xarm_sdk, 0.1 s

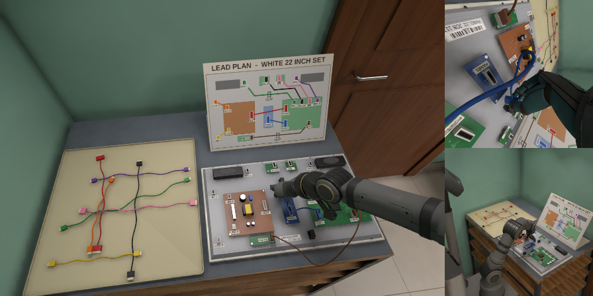R 539 190 909, 49 -28 -83, 13 96 -25, 6, tips 13 29 104, 17 46 105, 3 49 105. Base. Camera 208 414 1601, 58 -7 -81, -12 -99 0
arm.set_servo_cartesian([538.6, 190.1, 908.9, -163.5, 30.2, -179.2])
arm.set_gripper_position(62)
arm.move_thumb(13.0, 29.0, 104.3)
arm.move_index(17.4, 46.2, 105.2)
arm.move_middle(3.1, 48.8, 105.1)
base.move(0.0, 0.0, 0.0)

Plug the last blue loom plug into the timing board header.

arm.set_servo_cartesian([533.7, 190.2, 916.1, -168.5, 18.9, -183.3])
arm.set_gripper_position(0)
arm.move_thumb(13.1, 37.3, 101.8)
arm.move_index(17.4, 41.7, 103.2)
arm.move_middle(3.4, 46.8, 104.3)
base.move(0.1, -0.2, 0.0)
